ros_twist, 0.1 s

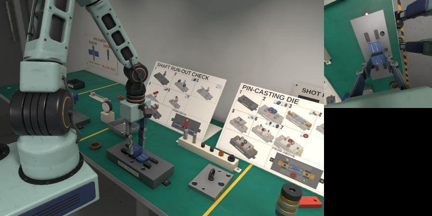R 347 83 85, 0 -1 -100, -99 -13 0, 43. Base. Camera -115 -551 601, 62 67 -42, 75 -66 5

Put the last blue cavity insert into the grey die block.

twist: {linear: {x: 0.000, y: 0.000, z: 0.000}, angular: {x: 0.00, y: 0.00, z: 0.00}}
gripper: {position: 0.032}
cmd_vel: {linear: {x: 0.000, y: 0.000}, angular: {z: 0.00}}
